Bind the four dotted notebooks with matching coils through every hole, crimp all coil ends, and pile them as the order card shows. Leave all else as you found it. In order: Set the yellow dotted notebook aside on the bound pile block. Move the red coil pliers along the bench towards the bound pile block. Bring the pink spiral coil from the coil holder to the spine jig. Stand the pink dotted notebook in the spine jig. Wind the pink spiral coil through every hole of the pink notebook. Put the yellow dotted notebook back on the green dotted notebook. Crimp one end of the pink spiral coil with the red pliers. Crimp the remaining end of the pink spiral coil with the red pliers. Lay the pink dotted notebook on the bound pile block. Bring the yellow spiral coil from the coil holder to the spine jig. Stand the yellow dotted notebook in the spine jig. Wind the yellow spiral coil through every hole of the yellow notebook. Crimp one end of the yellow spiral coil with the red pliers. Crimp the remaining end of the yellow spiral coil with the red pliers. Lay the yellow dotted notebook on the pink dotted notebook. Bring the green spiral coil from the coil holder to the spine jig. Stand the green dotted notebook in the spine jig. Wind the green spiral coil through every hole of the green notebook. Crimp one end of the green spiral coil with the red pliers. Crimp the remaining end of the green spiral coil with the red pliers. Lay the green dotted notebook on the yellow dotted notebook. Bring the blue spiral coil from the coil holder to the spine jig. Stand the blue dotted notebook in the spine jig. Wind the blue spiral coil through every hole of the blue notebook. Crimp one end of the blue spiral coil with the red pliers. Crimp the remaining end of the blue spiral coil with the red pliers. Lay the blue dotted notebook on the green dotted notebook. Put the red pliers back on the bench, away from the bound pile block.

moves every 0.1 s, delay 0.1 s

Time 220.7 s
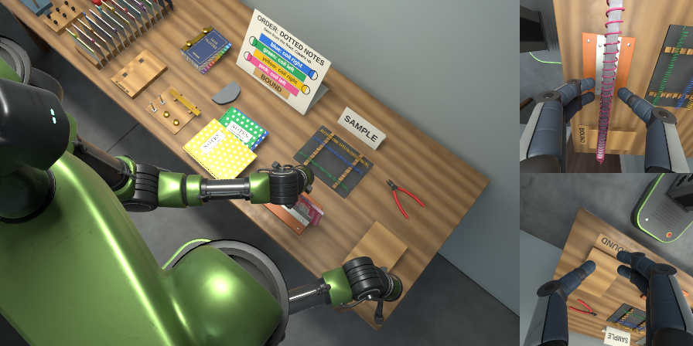C570 R572793275500600500401500510030t500476646i512523646m488523647e471739251 L524801344500600500567500574032t500525645i512476646m488476647e426738329

Lt500496500i500504500m500504500
L498500500t500495500i500505500m500505500
Lt500495500m500505500
Lt500495500i500505500m500505500
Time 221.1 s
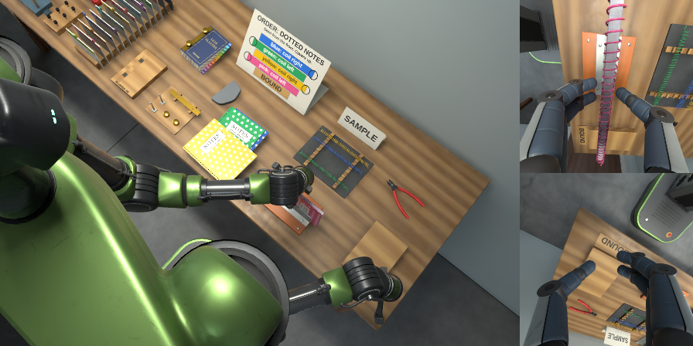C570 R572793275500600500401500510030t500476646i512523646m488523647e471739251 L524801344500600500567500574024t500521645i512480647m488480647e426738329

Lt500495500i500505500m500505500
Lt500495500i500505500m500505500
Lt500495500i500505500m500505500
Lt500495500i500505500m500505500
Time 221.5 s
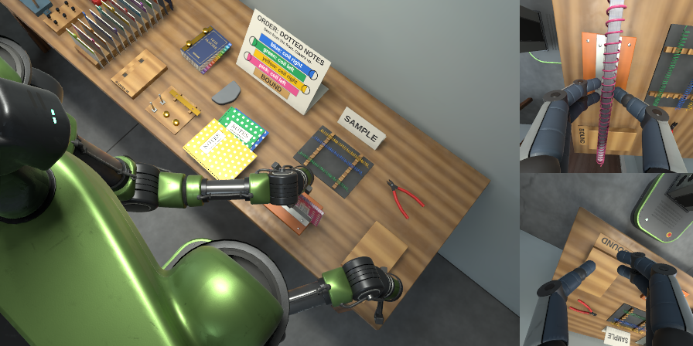C570 R572793275500600500401500510030t500476646i512523646m488523647e471739251 L524801344500600500567500574013t500515646i512485647m488485647e426738329

Lt500495500i500505500m500505500
Lt500495500i500505500m500505500
Lt500499500i500505500m500506500
Lt500495497i500504498m500504498
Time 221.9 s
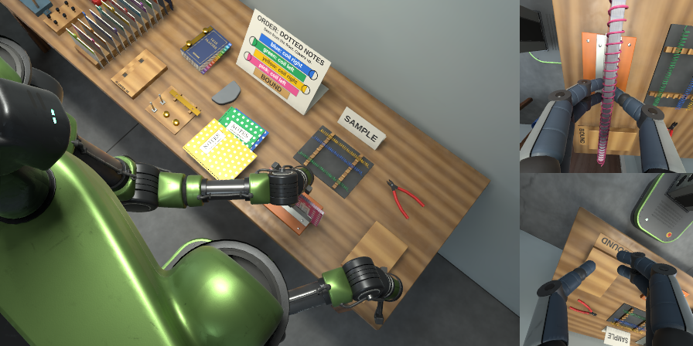C570 R572793275500600500401500510030t500476646i512523646m488523647e471739251 L524801344500600500567500574005t500512646i512489647m488489647e426738329

Lt500486493i500510495m500510495
Lt500477487i500515492m500516491
Lt500477487i500517492m500517491
Li500517492
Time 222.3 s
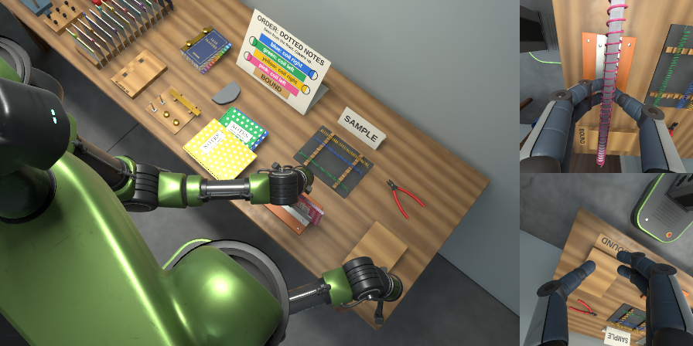C570 R572793275500600500401500510030t500476646i512523646m488523647e471739251 L524802344500600500567500574002t500510644i512490646m488490646e426738329

Lm500518492
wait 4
L500498500
hold
hold
hold
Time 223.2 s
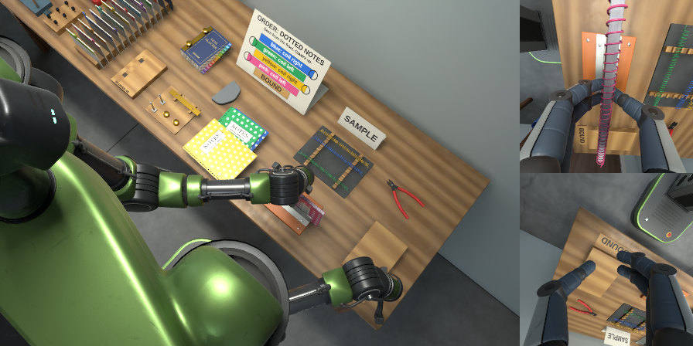C570 R572793275500600500401500510030t500476646i512523646m488523647e471739251 L524801344500600500567500574002t500510644i512490646m488490646e427738329

R497498514500497500500t500496500i500504500m500504500 L498486500
R496498529500494500500t500487500i500513500m500513500 L498472500
R495497547500489500500t500480500i500521500m500521500 L498459500
R494496558500487500500t500477500i500523500m500523500 L498453502500499498500
R493495565500486500500i500517500m500517500 L501453511500496492500
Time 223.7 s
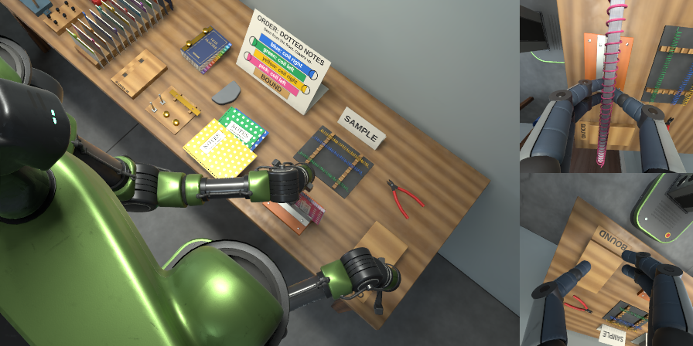C570 R571792285500600500400500502058t500462646i512537647m488537647e475739249 L524793344500600500567500574002t500510644i512490646m488490646e426738329

R493495567501485500500 L504457521499491484500
R493495568501485500500 L508466532498487476500t500479489i500518491m500519490
R493496567501485500500 L509474540497484470500
R493495567501485500500 L510479544496483467500
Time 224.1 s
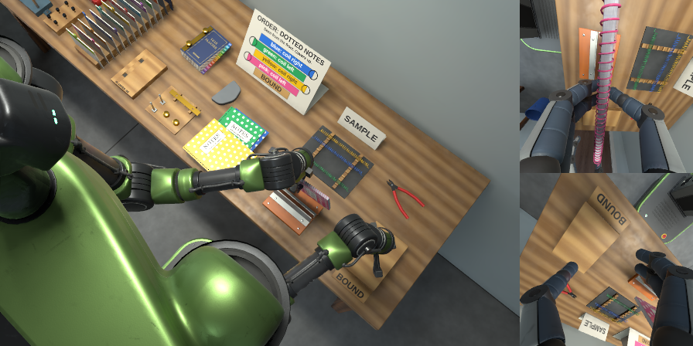C570 R569791307500600500401500485083t500449646i512550647m488549647e484740252 L527779351519598499558489581002t500509644i512490646m488490646e420740330

R493495567501485500500 L510481545495482466500
R493495567501485500500 L511481544495482466500
R493496567500485500500 L511480544495482466500
R493496567500485500500 L512479544494483466500
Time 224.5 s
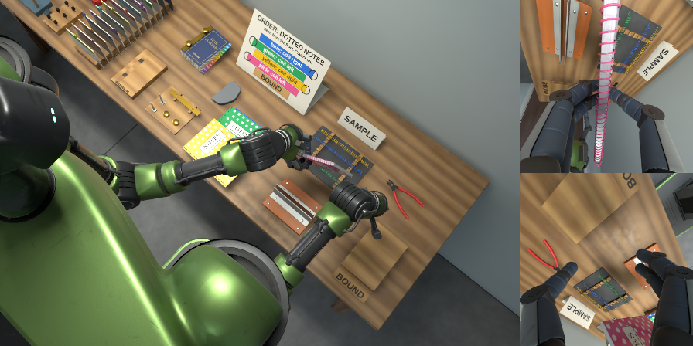C570 R567790330500600500405500469083t500449646i512550647m488550647e494740261 L532773367554584502533476591002t500509644i512490646m488490646e411740329

R493495567501485500500 L511479544494483466500
R493495567501486500500 L512478543493483466500
R493495565501486500500 L512479542492483466500
R494496557501488500500 L514479542492483466500
